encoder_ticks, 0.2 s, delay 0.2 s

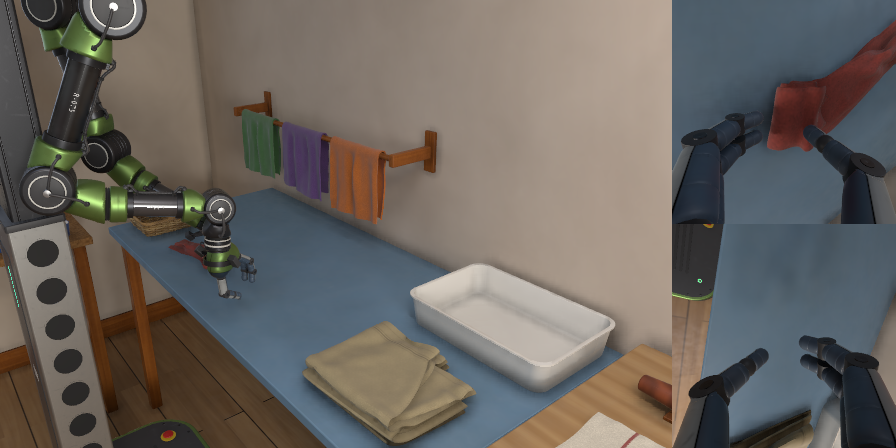R joints 16 -33 113 -6 -87 -38, 283 -244 121, 48 20 -85, 78 34 52, 34, tips 0 -26 146, 12 25 146, -12 25 146. L joints -48 4 59 -56 -98 -55, 378 105 43, 16 38 -91, 36 84 41, 44, tips 0 30 145, 12 -31 146, -12 -31 147. Torso joints 837. Base. Camera -291 -1441 811, 54 75 -38, 80 -59 -3
2228,1669,3339,1982,1062,1613,34,0,-26,146,12,25,146,-12,25,146,1506,2093,2716,1413,936,1428,44,0,30,145,12,-31,146,-12,-31,147,837,0,0,2048

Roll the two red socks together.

2229,1669,3339,1982,1062,1612,34,0,-26,146,12,25,147,-12,25,146,1509,2118,2637,1405,973,1465,37,0,27,145,12,-26,146,-12,-26,146,837,0,0,2048
